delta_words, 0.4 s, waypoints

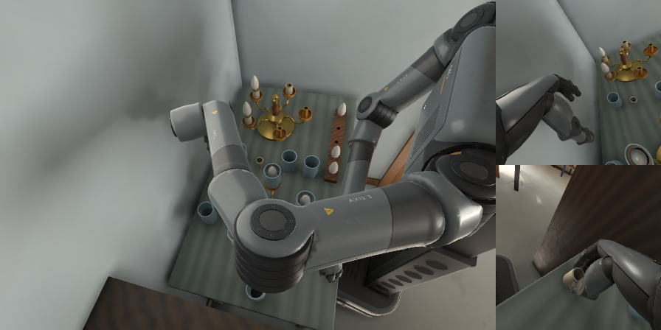R 182 977 189, 0 100 1, 15 1 -99, 23, tips 17 26 123, 25 67 125, 6 65 125, -13 41 63. L -169 654 496, 0 100 0, 19 0 -98, 76, tips 16 0 124, 28 -93 125, 6 -93 125, -13 -40 67. Base. Camera 1018, -7 86 51, 100 8 0

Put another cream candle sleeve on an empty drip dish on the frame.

R left 11 up 78 away 38 tipaway 0 close 15t501512498i499493498m500495498r500500496 L down 1 close 1t500500500i500500500m500501500r500500500 B500500500
